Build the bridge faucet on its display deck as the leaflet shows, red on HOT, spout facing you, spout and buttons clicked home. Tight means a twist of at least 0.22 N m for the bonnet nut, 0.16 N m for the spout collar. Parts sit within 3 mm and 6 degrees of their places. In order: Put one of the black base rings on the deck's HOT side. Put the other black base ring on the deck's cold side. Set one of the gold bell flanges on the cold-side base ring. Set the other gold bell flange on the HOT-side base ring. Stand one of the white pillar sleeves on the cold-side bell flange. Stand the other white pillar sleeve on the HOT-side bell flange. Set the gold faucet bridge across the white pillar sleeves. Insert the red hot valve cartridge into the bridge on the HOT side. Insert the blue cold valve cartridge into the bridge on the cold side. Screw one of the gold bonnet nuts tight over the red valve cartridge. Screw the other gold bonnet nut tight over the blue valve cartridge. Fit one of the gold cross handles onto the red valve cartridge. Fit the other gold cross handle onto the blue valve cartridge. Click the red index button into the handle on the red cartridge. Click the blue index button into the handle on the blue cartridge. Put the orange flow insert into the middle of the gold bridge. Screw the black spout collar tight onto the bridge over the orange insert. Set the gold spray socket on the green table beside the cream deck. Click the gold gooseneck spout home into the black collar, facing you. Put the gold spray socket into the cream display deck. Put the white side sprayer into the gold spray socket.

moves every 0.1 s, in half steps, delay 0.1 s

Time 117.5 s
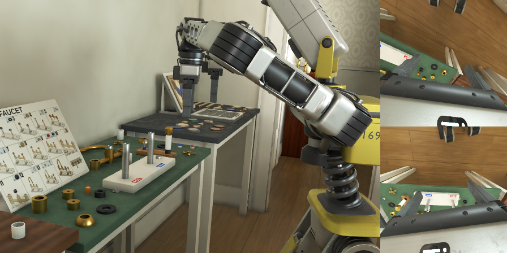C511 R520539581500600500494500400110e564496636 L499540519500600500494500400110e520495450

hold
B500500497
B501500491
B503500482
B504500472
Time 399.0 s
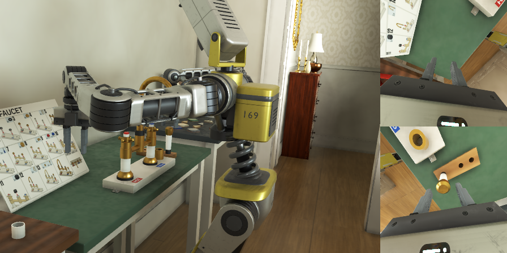C511 R481587678500600500418500557058e548525703 L420577531501600500600499494036e456534470

R500524500
hold
hold
hold
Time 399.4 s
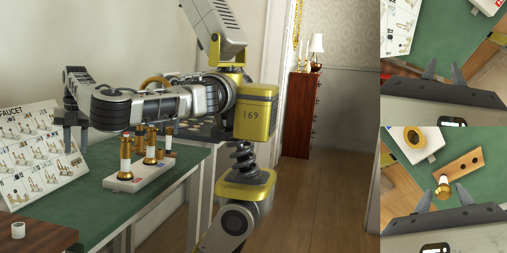C511 R481591678500600500418500557058e547526703 L420577531501600500600499494036e456534470

R500500500500500500460
R500500500500500500460
R500500500500500500463
hold
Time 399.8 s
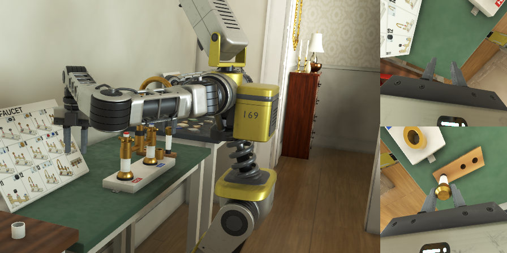C511 R481591678500600500418500557035e547526703 L420577531501600500600499494036e456534470

R500492500
R500476500500502500500
R498450493500506500500e501480498
R493422479500510500500
R486416453500514500500
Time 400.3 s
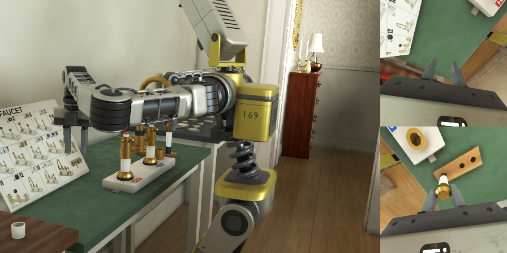C511 R480584677500600500420500559035e547522702 L420577531501600500600499494036e456534470

R478434418500520500500
R471456399500524500500
R469470395500522500500
R475482413498518499500e426460477
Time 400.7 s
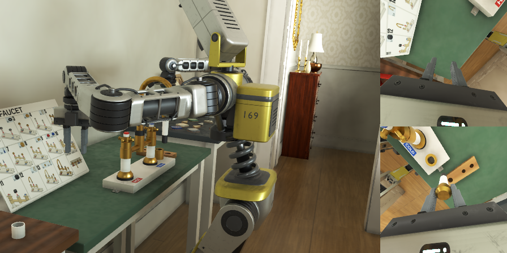C511 R475571659500600500429500571035e532513700 L420577531501600500600499494036e456534470

R485492442498514499500
R491498470
hold
hold
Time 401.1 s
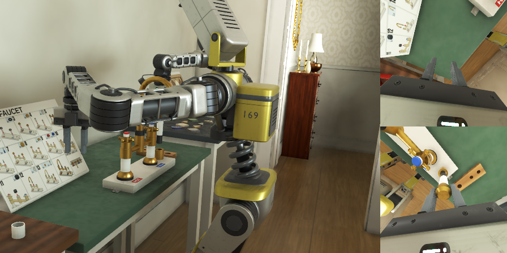C511 R472569648501600500435500576035e524510697 L420577531501600500600499494036e456534470

R500498500
hold
R500508500
R502522501
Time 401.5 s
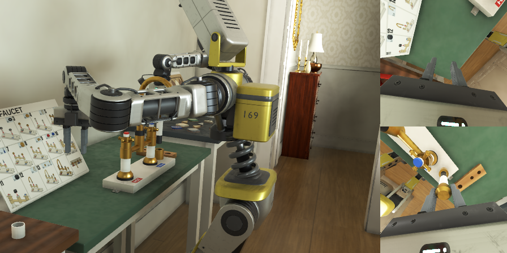C511 R472569648500600500435500576035e524510697 L420577531501600500600499494036e456534470

R502530501
R503528500
R503522500
R500518500
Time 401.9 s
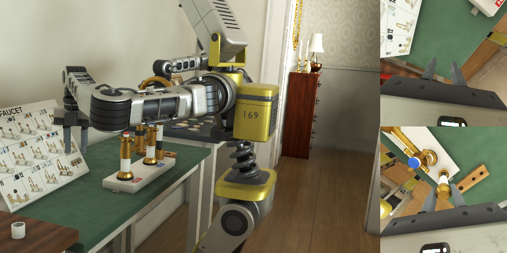C511 R472575648501600500435500576035e524512698 L420577531501600500600499494036e456534470

R500512500
hold
hold
hold
R499514502
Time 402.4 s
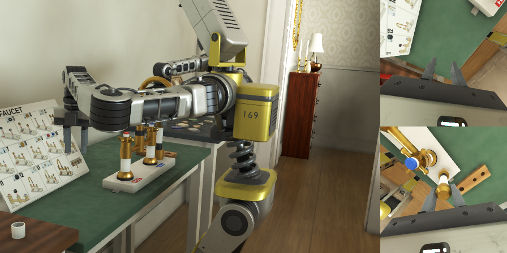C511 R473577648501600500435501576035e524513698 L420577531501600500600499494036e456534470

R499526502
R500528500
R501520498
R501510498
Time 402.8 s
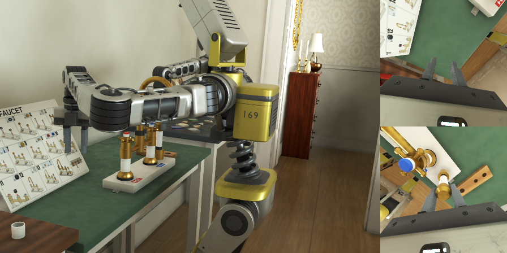C511 R472582648501600500435501576035e523515698 L420577531501600500600499494036e456534470

hold
hold
R500502500499500502517
hold
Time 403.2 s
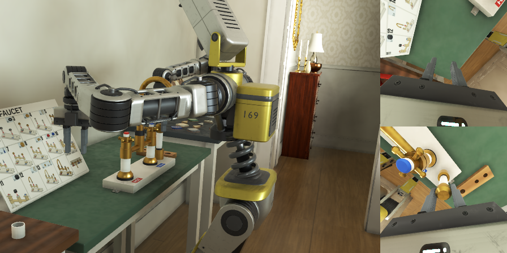C511 R472582648500600500435500576049e523515698 L420577531501600500600499494036e456534470

hold
hold
R500492500
R500478500
R499452504
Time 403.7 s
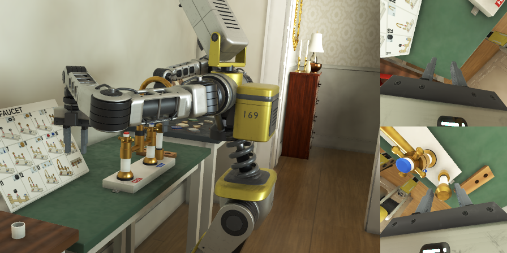C511 R473582648500600499435500576052e524515698 L420577531501600500600499494036e456534470

R500422513500498500500e520470498
R503422538500496500500e536478503
R505448576501494498500e556502514
R508488604501494498500e565524519
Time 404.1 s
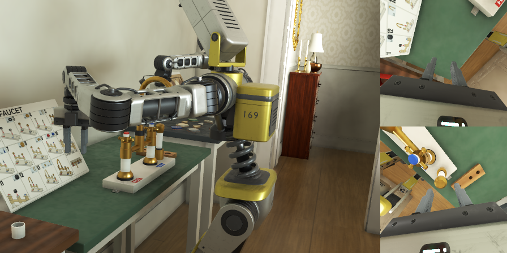C511 R473567654500600500433500575052e532512699 L420577531501600500600499494036e456534470

R509520613500494500500e566534517
R509538610500494500500
R508540602
R506536579503496500500
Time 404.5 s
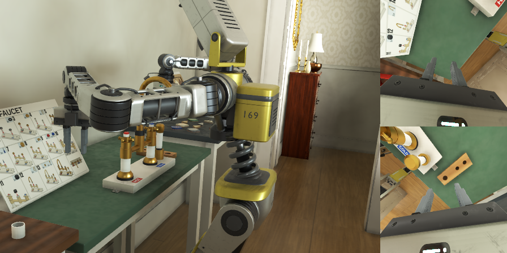C511 R475571677500600499430501572052e544519702 L420577531501600500600499494036e456534470

R504530547
R501522521
hold
R500502500500500500500
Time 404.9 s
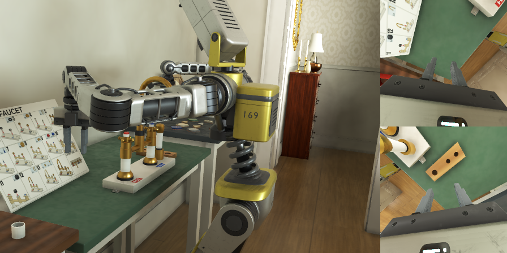C511 R476577687500600500429500571052e546522702 L420577531501600500600499494036e456534470

hold
hold
hold
hold
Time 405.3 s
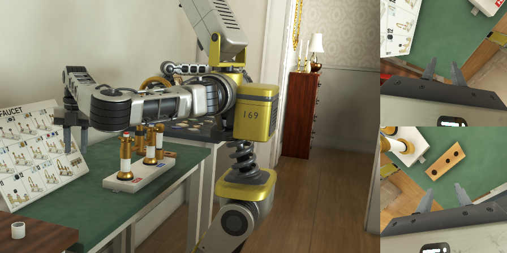C511 R476577687500600500429500571052e546522702 L420577531501600500600499494036e456534470

hold
hold
hold
hold
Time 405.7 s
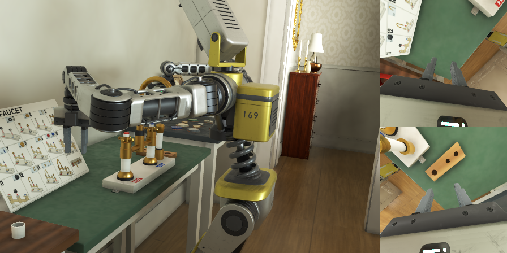C511 R476577686500600500429500571052e546522702 L420577531501600500600499494036e456534470

done
